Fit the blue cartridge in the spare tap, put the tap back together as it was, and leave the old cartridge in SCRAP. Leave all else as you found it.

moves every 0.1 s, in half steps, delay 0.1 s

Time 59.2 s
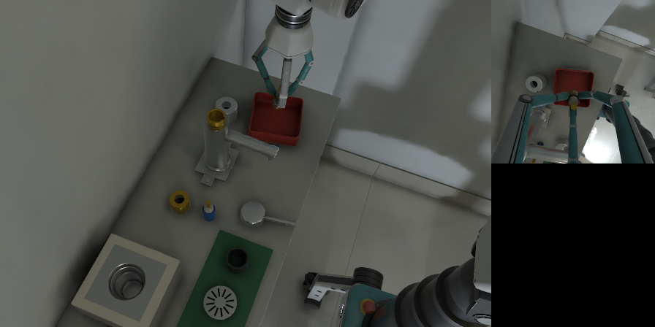C560 R525686399500600500583499444019t500484698i514508699m487508699e601616450

R502512499
R501504496502500500500
hold
hold
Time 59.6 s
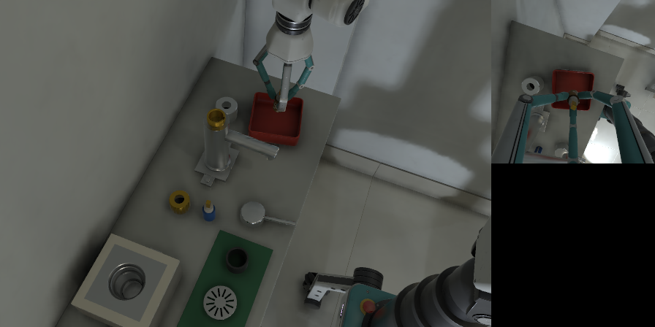C560 R525688399500600500583500444019t500484698i514508699m486508699e601617450

R500498498
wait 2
R499516498
R497534497
R497554495
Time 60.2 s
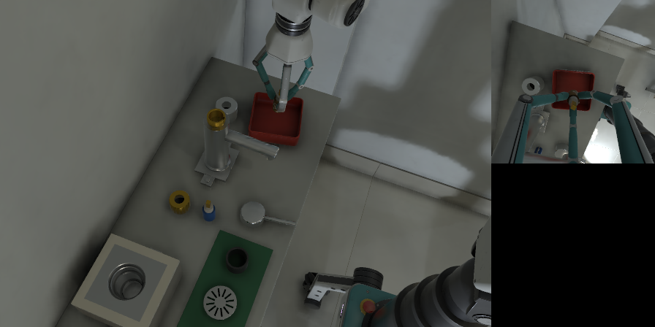C560 R525690400500600501583500444019t500484698i514508699m486508699e600618450

R499560496
R501552496
R502538499t500511496i484490493m516492494
R500522498t500504499i494497498m506497498
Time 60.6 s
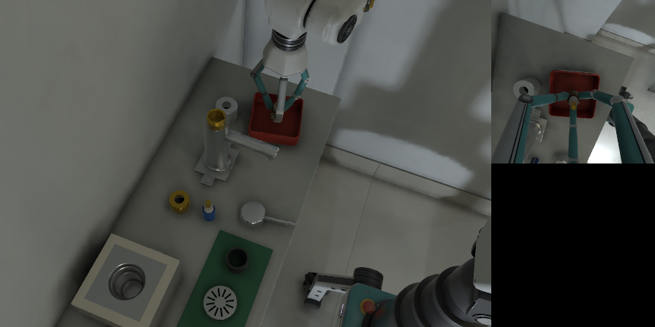C560 R524699399501600500583500444019t500484698i514508699m486508699e600621450

Rt500499500i501500500m499500500
R501504496t500499500i501501500m499501500
Rt500498500i501501500m499501500
Rt500498500i502501500m498501500
